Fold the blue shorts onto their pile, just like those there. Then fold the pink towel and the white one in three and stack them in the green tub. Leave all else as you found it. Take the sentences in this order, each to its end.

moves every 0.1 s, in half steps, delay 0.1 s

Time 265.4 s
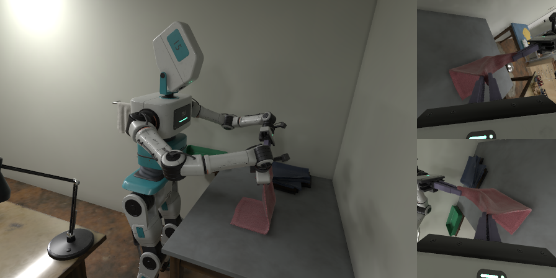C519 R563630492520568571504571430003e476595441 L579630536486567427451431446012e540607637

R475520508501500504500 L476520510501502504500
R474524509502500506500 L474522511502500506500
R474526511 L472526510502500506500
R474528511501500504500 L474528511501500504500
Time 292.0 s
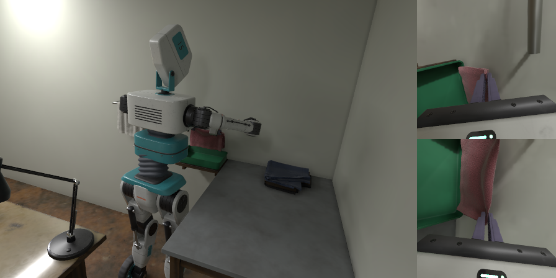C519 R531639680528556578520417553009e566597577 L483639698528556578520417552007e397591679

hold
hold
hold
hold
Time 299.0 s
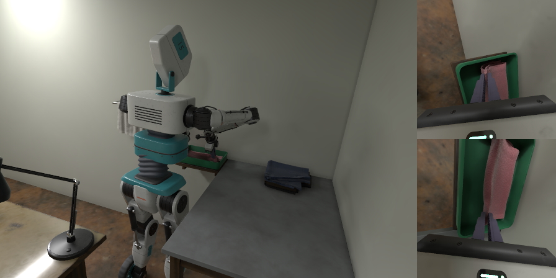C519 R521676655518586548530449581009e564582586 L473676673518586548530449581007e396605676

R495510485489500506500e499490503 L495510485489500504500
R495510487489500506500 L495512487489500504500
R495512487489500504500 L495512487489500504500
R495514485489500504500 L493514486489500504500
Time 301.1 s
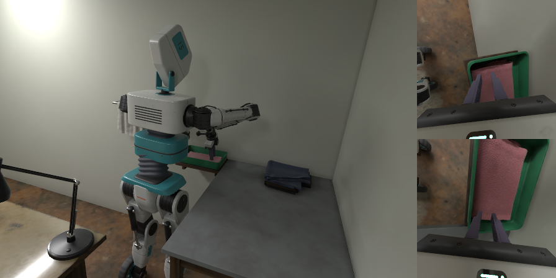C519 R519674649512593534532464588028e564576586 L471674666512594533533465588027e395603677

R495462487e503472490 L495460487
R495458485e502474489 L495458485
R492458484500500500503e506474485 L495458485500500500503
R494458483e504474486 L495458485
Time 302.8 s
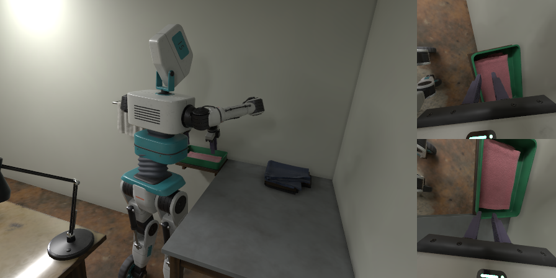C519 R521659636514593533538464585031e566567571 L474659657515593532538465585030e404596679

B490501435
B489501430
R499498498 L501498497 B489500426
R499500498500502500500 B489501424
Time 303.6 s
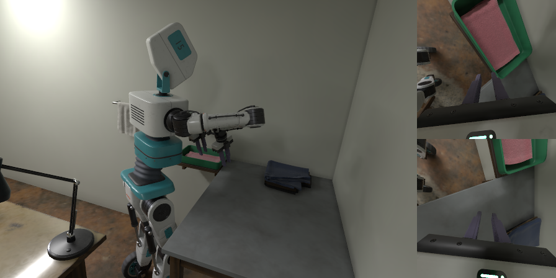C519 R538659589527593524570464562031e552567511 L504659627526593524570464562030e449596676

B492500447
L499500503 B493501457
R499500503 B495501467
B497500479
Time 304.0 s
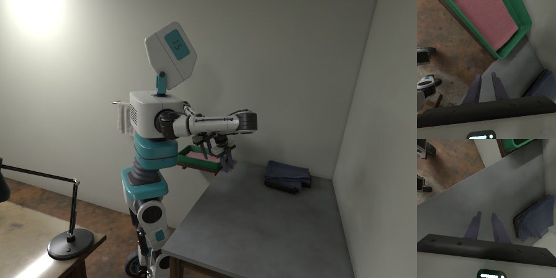C519 R539659569530593519579464549031e540567490 L512659612530593519579464550030e466596670

R501500502 B499500491
R501500502500498500500 B500500493
L499500503 B500500485
B500500472
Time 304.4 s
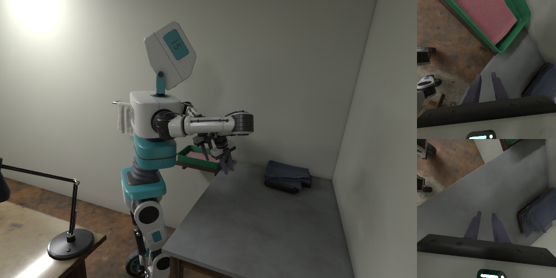C519 R539659564531593518581464546031e536567485 L513659608531593518581464546030e470596668

L501500497 B500500460
R501500497 B500500450
B500500441
R499500498500502500500 L499500498 B500500434
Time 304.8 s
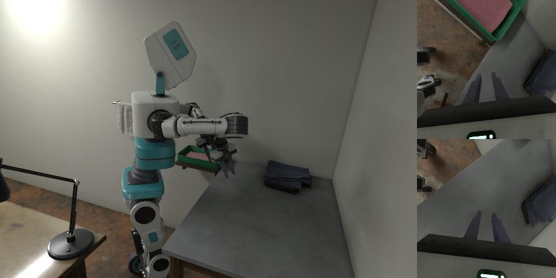C519 R539659551533593514586464537031e528567473 L519659598533593514586465537030e482596663

B500500428
B500500425
B500500423
B500500423
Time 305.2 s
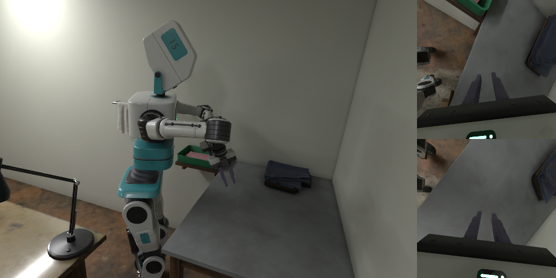C519 R536659527535593507592464517031e508567453 L527659578535594507592465517030e505596648

B500500425
B500500429
B500500435
B500500443
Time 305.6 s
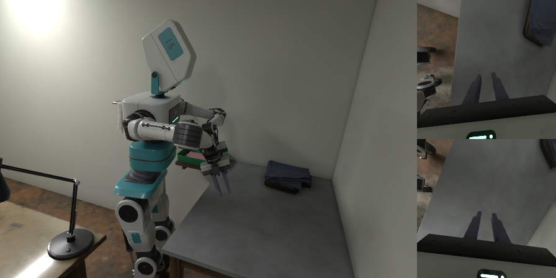C519 R527659503536593499593464496031e483567437 L530659554535594499593465496030e524596628

B500500452
B500500462
R501500502 B500500472
L501500502 B500500484
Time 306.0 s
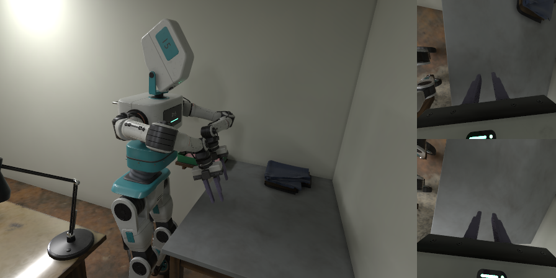C519 R519659489535593493591464482031e465567430 L529659539535593493592465482030e534596613

R501500502 B499500495
L501500502 B494500500
B486500501
R498498501500498500500 B478500500
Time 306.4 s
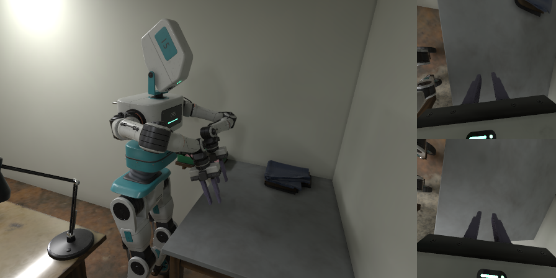C519 R516659487535593492591464479031e461567430 L528659537535594492591465479030e535596610

R498498501 B470500500
B462500500
B455500500
B449500499
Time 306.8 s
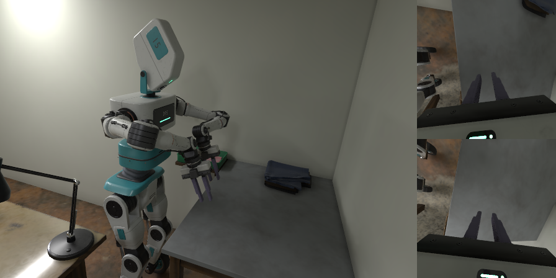C519 R505659491535593493591465480031e449567434 L516659541534594492591465479030e523596615

B444500499
B440500500
B436500500
B433500500
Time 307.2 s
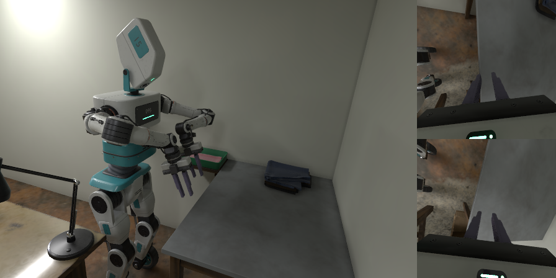C519 R482659499535593493591464480031e427567443 L493659549535594492591465479030e501596623

B431500500
B430500500
B430500499
B430500499
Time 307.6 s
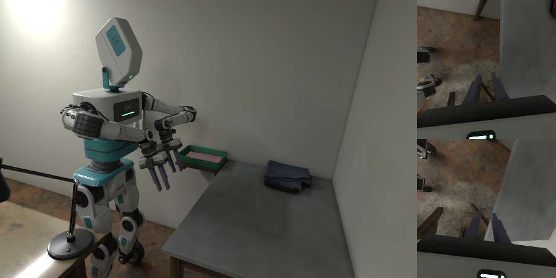C519 R454659510535593493591464480031e398567453 L465659560535593492591464479030e473596634

B432500500
B435500500
B439500500
B444500500
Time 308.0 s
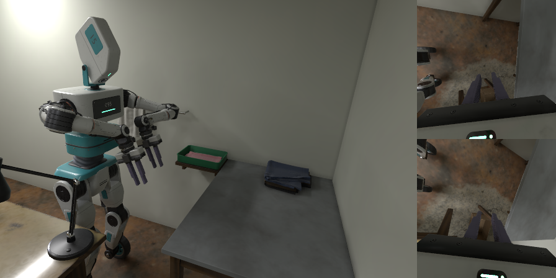C519 R425658521535593493591464480031e370567464 L437659570535593492591464479030e445596644

B449500500
B455500500
B462500500
B469500500
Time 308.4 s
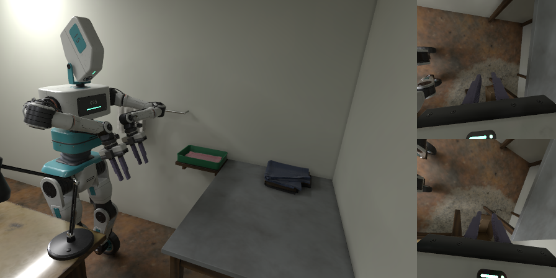C519 R404658529535593493591464480031e349567472 L415659579535593492591464479030e423596652

B477500499
B485500499
B493500500
B498500503
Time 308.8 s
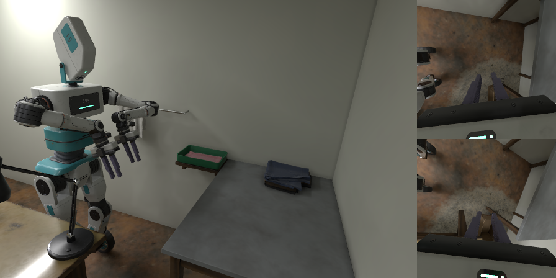C519 R394658532535593492591464479031e338567475 L405658582535593492591464479030e413596656

B500500508
B500500514
B500500521
L501500502 B500500528
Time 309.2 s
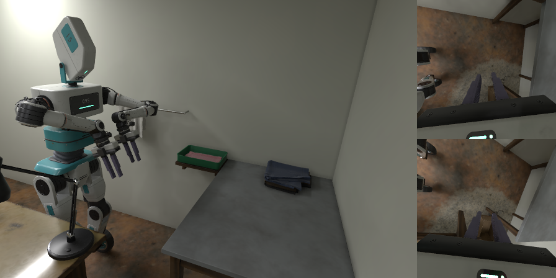C519 R395659534535593493592464481031e341567476 L405659585535593493592464481030e412596658

L501500502 B500500534
R501500502 B500500540
R501500502 B499500546
B499500552
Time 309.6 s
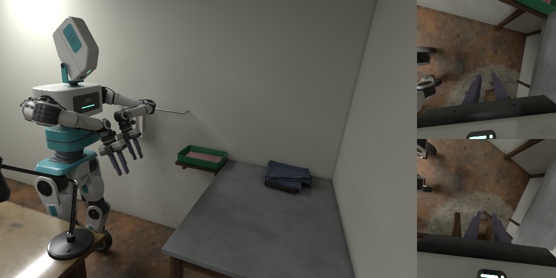C519 R401659544536593497593464491031e353567481 L406659595535593496593464490030e405596669

B500500557
L501500502500498500500 B500500562
B500500567
R501500502 L498500501 B500500571
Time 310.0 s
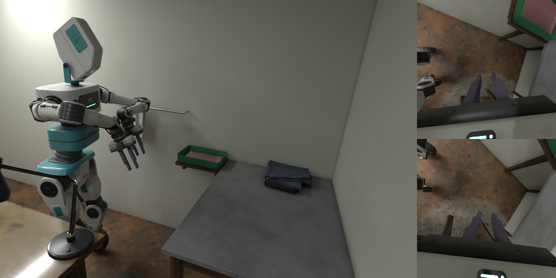C519 R409659561535593503593464507031e373567491 L406659613535593503593464507030e392596685

B500500574
B500500577
B500500579
B500500581
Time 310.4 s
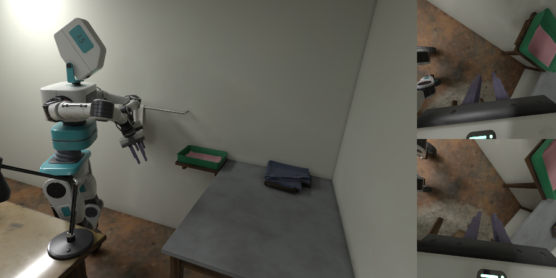C519 R415659586534593511589464527031e396567509 L400659635534593510589464528030e370596703

B500500583
B500500584
B500500584
B500500583
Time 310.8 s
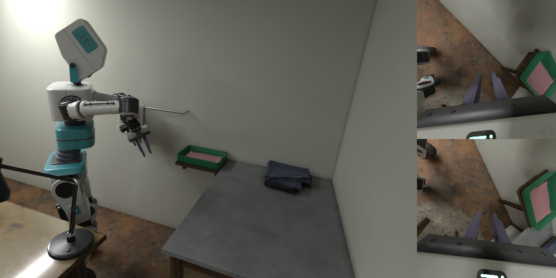C519 R415659614530593519580464549031e415567535 L388659658530593519579464549030e342596716

B500500583
B500500582
B500500580
B500500577
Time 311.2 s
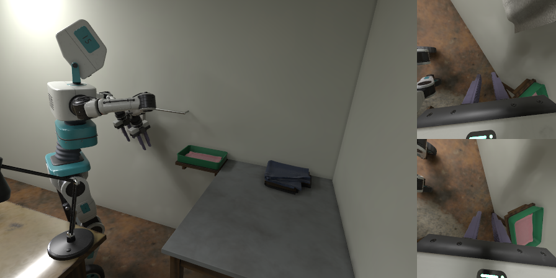C519 R408659642524593526565464567031e428567565 L371659677525593526564464568030e312596722

B500500574
B500500570
B500500566
B500500562
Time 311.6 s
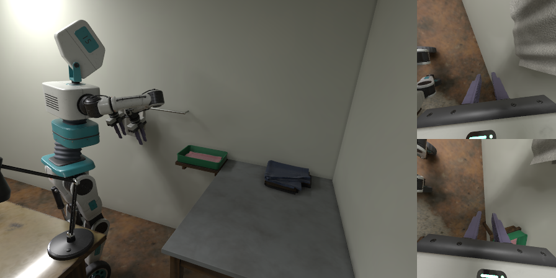C519 R395659664518593531548464580031e432567594 L351659690518593531547464581030e284596720

B500500558
B500500553
B500500547
B500500541
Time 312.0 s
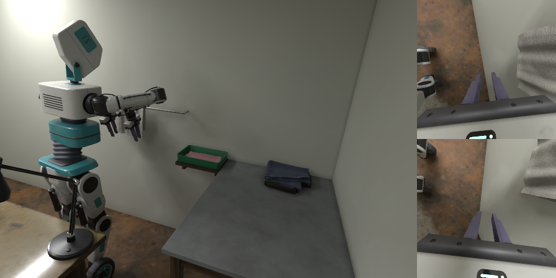C519 R382659679512593533533464588031e431567617 L334659697512593533532464588030e263596715

R501500497 B500500534
B500500528
L502500499 B500500522
B500500515
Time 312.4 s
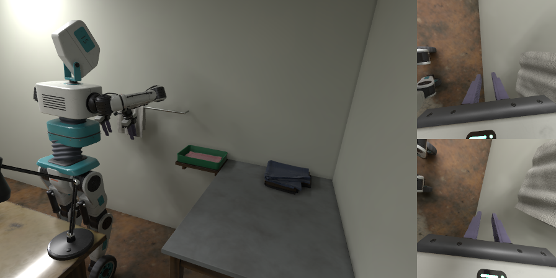C519 R373659687508593535523464591031e429567631 L324659700509593534522464591030e250596710

R502500499 B500500508
hold
L502500499
hold
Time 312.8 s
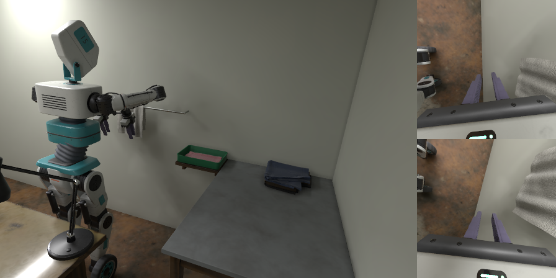C519 R371659689507593535520464591031e428567634 L321659700508593535520464591030e247596708

hold
hold
R502502506503502508500 L499502511510510503500
R503504509507506514503 L496504520519520506503
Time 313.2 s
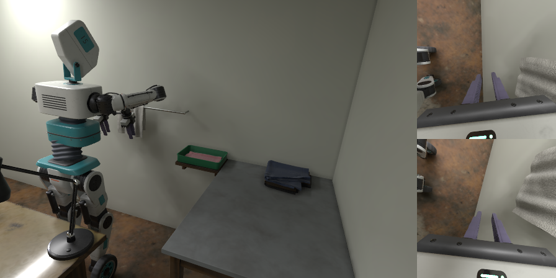C519 R371659689507593535520464591031e428567634 L321659700508593535521464591030e248596708

R504504511508508516500 L497504522523524507500
R504502511508506516504 L496502525523526507504
R504504511506506517500 L496502525523526505500
R504504511506506517500 L498504524523524505500
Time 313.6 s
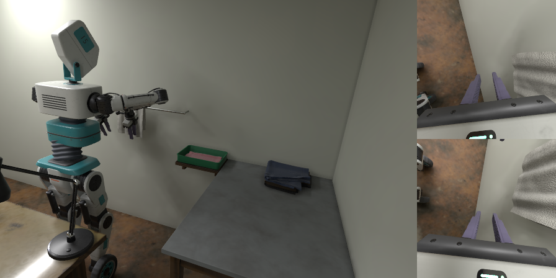C519 R372660692497592540530463588035e433570628 L320659706511586549539451578034e248595708

R503504514508508516500 L499504522523524507500
R504504511508508516503 L498502524523524507503
R504502511508506516500 L498502524523524507500
R504502511508506516500 L497502522523524507500
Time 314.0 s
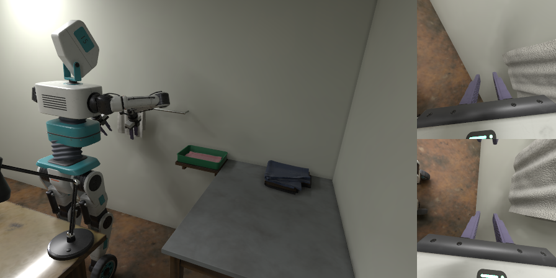C519 R373660694488589545539463584038e436574622 L320660711517577561554441560037e246593708

R504504511508506516500 L498502520523524507500
R505502513508508516503 L499502522521524506503
R504502511508508516500 L499502522521524506500
R504502511506506517500 L499502522523524507500
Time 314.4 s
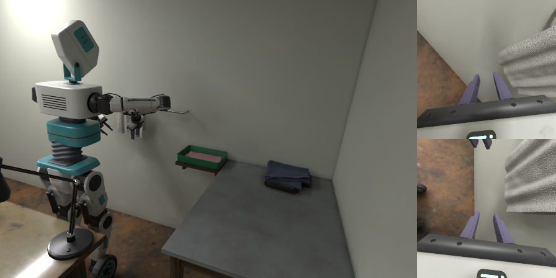C519 R374661697480584551548464580041e438577616 L319661715526567570567436538040e243592708

R504502511506506517500 L498504520523524507500e492488501
R505502513508506516503 L498504520523524507504e487490500
R504504511508506516500 L499502522523524507500e472502497
R504502511507506514500 L498502520521524506500e465512491
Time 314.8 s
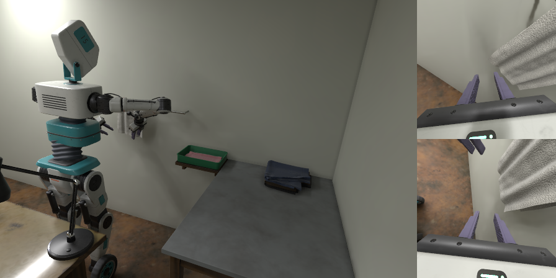C519 R374662700472578555556467576044e440580611 L319661720536556575575435513044e241590708

R505502513507508514500 L500502519521524506500e458516489
R505500513508508516503 L500502519523524507503e455520486
R504502511508506516500 L500504517523524507500e454520484
R506502511508506516500 L500502517523524507500e454514484
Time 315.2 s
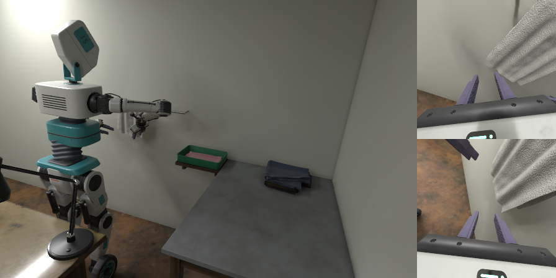C519 R375662702466571561564470571047e441583607 L319662724547545576578439488047e232594706

R506502511506506517500 L500502517523524505500e454512482
R506500513506508517504 L500502517523526505503e456508481
R505500513508508516500 L500504517523526507500e457508481
R506502511508506516500 L500504517523524507500e457510479
